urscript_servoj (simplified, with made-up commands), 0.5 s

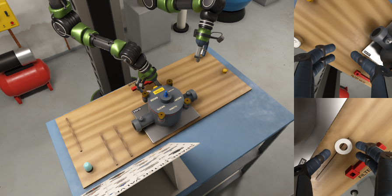R joints -30 -4 93 10 -50 164, 439 -1 50, 0 0 -100, -75 -67 0, 50, tips 0 -34 146, 12 33 147, -12 33 147. L joints 14 2 109 38 -95 117, 496 252 189, 1 0 -100, 53 -85 0, 30, tips 0 24 145, 12 -23 147, -12 -23 146. Torso joints 755. Base. Camera 1060 -338 903, -54 28 -79, 52 86 -5
right: servoj([-0.5156, -0.0757, 1.6231, 0.1783, -0.8694, 2.8618])
right: rq_move(154)
right: set_thumb([0.000, -0.034, 0.146])
right: set_index([0.012, 0.033, 0.147])
right: set_middle([-0.012, 0.033, 0.147])
left: servoj([0.2372, 0.0422, 1.9001, 0.6603, -1.6571, 2.0409])
left: rq_move(194)
left: set_thumb([0.000, 0.024, 0.145])
left: set_index([0.012, -0.023, 0.147])
left: set_middle([-0.012, -0.023, 0.146])
set_torso([0.755])
set_base([0.000, 0.000, 0.0000])

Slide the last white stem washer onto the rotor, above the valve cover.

right: servoj([-0.5134, -0.0664, 1.5525, 0.1891, -0.8096, 2.8438])
right: rq_move(184)
right: set_thumb([0.000, -0.025, 0.146])
right: set_index([0.012, 0.024, 0.147])
right: set_middle([-0.012, 0.026, 0.147])
left: rq_move(193)
left: set_middle([-0.012, -0.022, 0.146])
